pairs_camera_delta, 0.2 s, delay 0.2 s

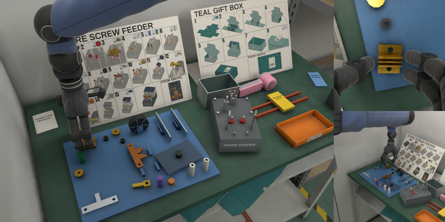R -252 76 918, 3 80 60, 21 58 -79, 44, tips 0 -34 177, 15 32 178, -15 32 178. Base. Camera 734, 0 -73 -69

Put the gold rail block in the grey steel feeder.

position x=+0 y=+9 z=+8 rotation rx=+0.1 ry=-0.3 rz=+0.3 grip=-1 thumb thumb_x=+0 thumb_y=+0 thumb_z=+0 index index_x=+0 index_y=+0 index_z=-1 middle middle_x=+0 middle_y=+0 middle_z=+0 | base forward=+0 left=+0 turn_left=+0.0
